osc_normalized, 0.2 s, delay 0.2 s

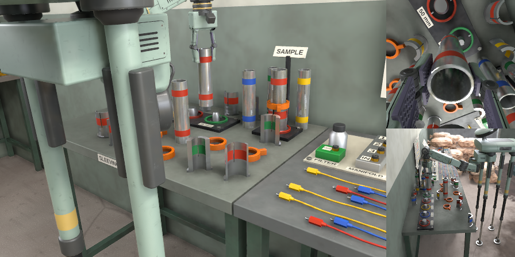R 740 246 235, -1 -1 -100, 86 -51 0, 48. Base. Camera -200 -517 412, 70 62 -34, 65 -76 -5

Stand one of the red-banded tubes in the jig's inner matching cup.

[0.048, 0.170, -0.041, 0.000, 0.000, 0.000, 0.43, 0.000, 0.000, 0.000]
